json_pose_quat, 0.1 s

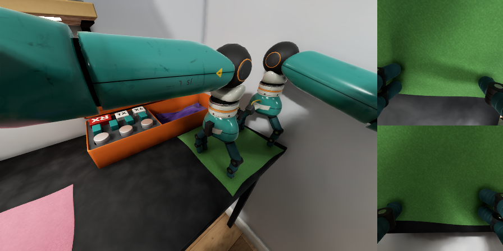R 464 -332 19, -3 -1 -100, 93 36 -3, 92, tips 0 -55 146, 12 54 147, -12 54 147. L 400 -154 18, -3 -1 -100, -94 -34 3, 92, tips 0 55 145, 12 -54 146, -12 -54 146. Base. Head -15 35. Camera 193 -22 296, 79 -21 -57, -26 -97 0
{"right": {"position": [0.464, -0.332, 0.019], "rotation": [0.008, -0.565, -0.825, 0.014], "gripper": 0.092, "thumb": [0.000, -0.055, 0.146], "index": [0.012, 0.054, 0.147], "middle": [-0.012, 0.054, 0.147]}, "left": {"position": [0.400, -0.154, 0.018], "rotation": [0.011, 0.819, -0.574, -0.010], "gripper": 0.092, "thumb": [0.000, 0.055, 0.145], "index": [0.012, -0.054, 0.146], "middle": [-0.012, -0.054, 0.146]}, "base": [0.000, 0.000, 0.000], "head": [-0.260, 0.612]}

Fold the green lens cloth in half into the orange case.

{"right": {"position": [0.464, -0.333, 0.017], "rotation": [0.009, -0.566, -0.824, 0.016], "gripper": 0.072, "thumb": [0.000, -0.040, 0.146], "index": [0.012, 0.043, 0.147], "middle": [-0.012, 0.043, 0.147]}, "left": {"position": [0.400, -0.154, 0.017], "rotation": [0.011, 0.819, -0.574, -0.011], "gripper": 0.070, "thumb": [0.000, 0.039, 0.145], "index": [0.012, -0.042, 0.146], "middle": [-0.012, -0.042, 0.146]}}
